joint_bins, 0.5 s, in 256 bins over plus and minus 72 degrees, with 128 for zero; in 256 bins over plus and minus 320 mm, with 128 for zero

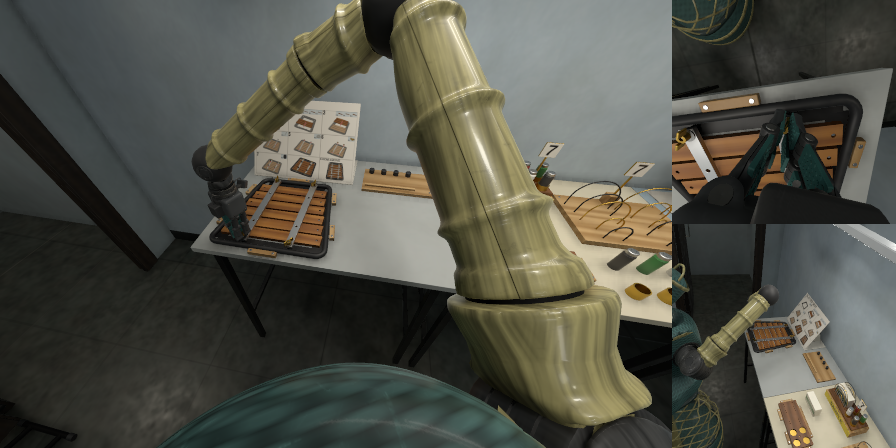R joints 125 6 45 99 -52 -51 -61, 704 93 54, 1 0 -100, 81 59 0, 7. Torso joints 562. Base. Head -18 45. Camera 128 -26 593, 67 -22 -71, -31 -95 0

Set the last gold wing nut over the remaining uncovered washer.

131 124 123 127 136 132 151 1 128 128 128 128 128 128
